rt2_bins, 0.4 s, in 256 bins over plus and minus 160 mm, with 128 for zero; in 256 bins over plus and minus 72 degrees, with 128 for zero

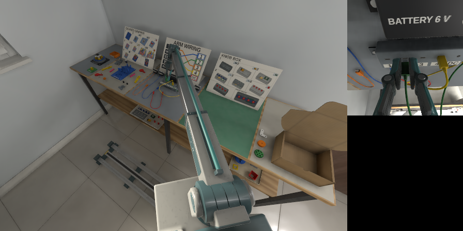R 963 34 861, -32 29 -90, -69 -73 1, 12. Base. Camera 29 156 1561, 60 -11 -79, -19 -98 0

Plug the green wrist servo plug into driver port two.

0 128 128 122 128 128 128 255 128 128 128
